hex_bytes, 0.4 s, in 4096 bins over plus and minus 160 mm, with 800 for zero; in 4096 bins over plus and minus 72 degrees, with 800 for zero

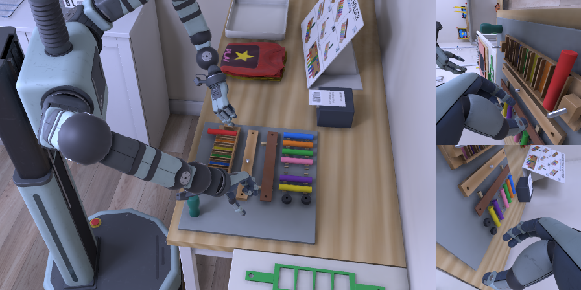R 37 971 758, 48 85 -23, 42 0 91, 51, tips 13 8 105, 20 71 105, 5 71 105, -8 34 56. L 8 1036 1130, 58 81 -12, 21 0 98, 13, tips 12 -21 105, 13 -57 106, 5 -37 62, -8 -34 55. Base. Camera 1908, -3 71 70, 100 4 0

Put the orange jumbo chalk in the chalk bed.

8008008008008008005C88008008008008008008008008008008008004507F6B227E08227D1D8A800800800800800800800800800800800800800800800
